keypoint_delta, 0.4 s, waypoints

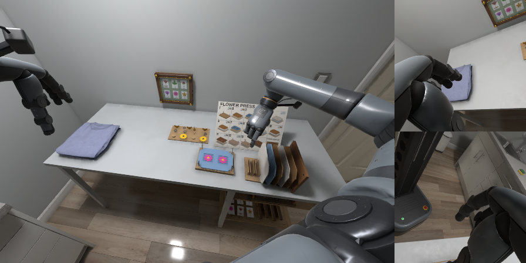R 246 455 441, 1 100 0, -71 1 -71, 43, tips 17 6 124, 27 87 125, 6 44 76, -13 40 66. L -317 197 272, 0 100 0, 37 0 -93, 96, tips 17 13 122, 29 -106 123, 6 -107 125, -18 -107 121. Base. Head -22 43. Camera 774, 0 69 73, 100 0 0

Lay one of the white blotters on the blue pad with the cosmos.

R500500500537500538462500463t500481499i502517499m500559549r500500500 L500500500 B500500500
